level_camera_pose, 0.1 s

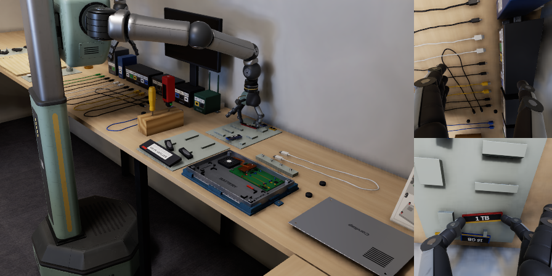R 204 728 1742, 2 100 1, -77 1 63, 66, tips 0 -43 145, 23 103 129, 0 41 146, -23 102 129. L -431 568 2257, 0 100 0, 87 0 50, 126, tips 0 76 145, 23 -74 147, 0 -74 147, -23 -74 147. Base. Camera 1532, 1 42 91, 100 -2 0
R551682685502600501423501563066t500500500i500500500m500500500r500500500 L392642814500600500587500550126t500500500i500500500m500500500r500500500 B500500500

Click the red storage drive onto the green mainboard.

R551682685502600501423501563058t500504499i500497502m500494500r500498501
